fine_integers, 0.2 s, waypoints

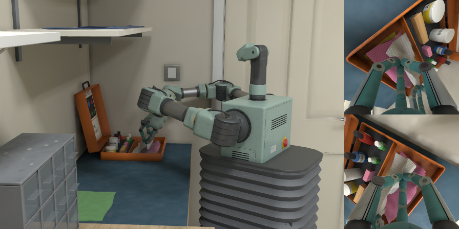R 700 -191 83, 46 4 -89, -77 -49 -42, 2, tips 0 -6 145, 7 7 147, -6 7 146. L 624 -58 84, 43 7 -90, 77 49 41, 2, tips 0 7 145, 6 -7 147, -7 -7 147. Base. Camera -654 1503 643, 57 -79 -21, -81 -58 0
70015,-19073,8251,-24360,14053,-5544,161,0,-641,14542,713,725,14662,-643,745,14636,62357,-5816,8425,13804,23943,3982,204,0,710,14540,628,-732,14680,-720,-739,14708,0,0,0

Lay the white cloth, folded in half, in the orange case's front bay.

67735,-20439,5846,-24169,13989,-5658,77,0,237,14078,555,313,14518,-518,321,14507,59664,-7355,5524,13831,24065,3709,0,0,-167,14025,543,-274,14580,-538,-349,14591,0,-3,0
